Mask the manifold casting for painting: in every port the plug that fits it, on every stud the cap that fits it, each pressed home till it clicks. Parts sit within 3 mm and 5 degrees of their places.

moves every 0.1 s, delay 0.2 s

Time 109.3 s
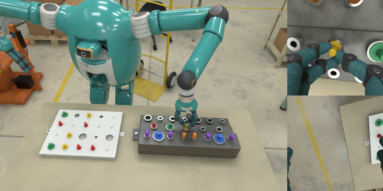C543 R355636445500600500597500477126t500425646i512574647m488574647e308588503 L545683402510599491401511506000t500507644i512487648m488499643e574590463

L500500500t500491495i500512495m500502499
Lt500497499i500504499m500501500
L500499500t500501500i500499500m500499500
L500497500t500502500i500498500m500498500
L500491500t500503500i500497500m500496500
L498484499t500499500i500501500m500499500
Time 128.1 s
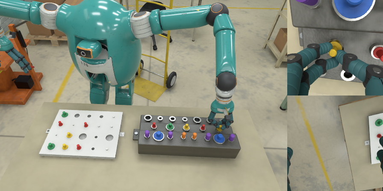C543 R355636445500600500597500477126t500425646i512574647m488574647e308588503 L581684399510599491401511506000t500508645i512488647m488499643e576590470

hold
Lt500491497
hold
L501505500
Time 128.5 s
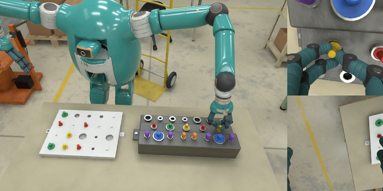C543 R355636445500600500597500477126t500425646i512574647m488574647e308588503 L581684399511599491401511506000t500507644i512488647m488499643e576590469

L500502500
L500498500i500519492
L500497500
hold
hold
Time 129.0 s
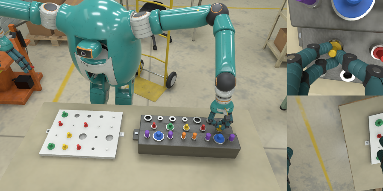C543 R355636445500600500597500477126t500425646i512574647m488574647e308588503 L581683399510599491401511506000t500508645i512488647m488499643e576590470

hold
L500500500t500495498i500510496m500502499
Lt500501500i500501500m500500501
L500499500t500502500i500499500m500498500
L500497500t500503500i500497500m500497500
L500490500t500503500i500497499m500496500
L497484500t500499500i500501500m500499500
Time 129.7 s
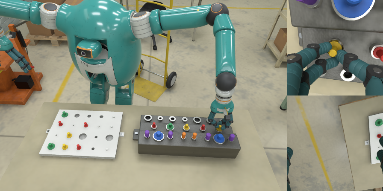C543 R355636445500600500597500477126t500425646i512574647m488574647e308588503 L581683399510599491401511506001t500510646i512486648m488498644e576590470

L486484502t500506500i500495499m500492501
L473486504i500498499m500490502
L459491506t500506500m500490502
L449497507m500493502
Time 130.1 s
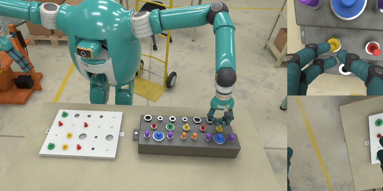C543 R355636445500600500597500477126t500425646i512574647m488574647e308588503 L577677399510599491401511506009t500514646i512483647m488493644e576590474

L445500508
L445501508
L445501508
L445500509501500501500m500499500
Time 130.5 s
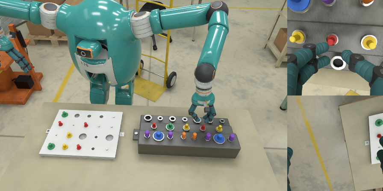C543 R355636445500600500597500477126t500425646i512574647m488574647e308588503 L555675403511599491401512506017t500518646i512483647m488484646e576589471

L446500509
L446500508500500501500
L445500508e485496466
L444500509
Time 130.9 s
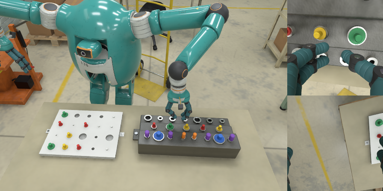C543 R355636445500600500597500477126t500425646i512574647m488574647e308588503 L531675407511599492401511506018t500518646i512483647m488483646e572589460

L445500508500500501500
L446502509
L446503509e464495455
L446505509
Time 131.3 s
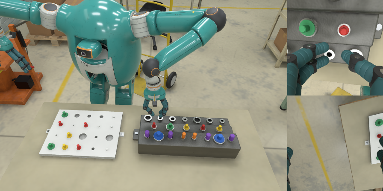C543 R355636445500600500597500477126t500425646i512574647m488574647e308588503 L507675411510599492401511506018t500518646i512483647m488483646e562587442

L445505509
L445505510
L446505510e448500466
L446505510e445503470
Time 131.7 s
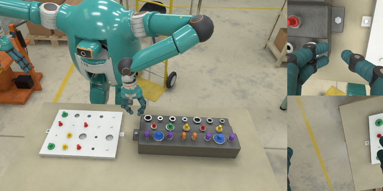C543 R355636445500600500597500477126t500425646i512574647m488574647e308588503 L483677416510599492401511506018t500518646i512483647m488483646e541586423

L446505510500500501500e445504476
L446506510e446506480
L446504509e445506486
L447505510501500501500e446508490
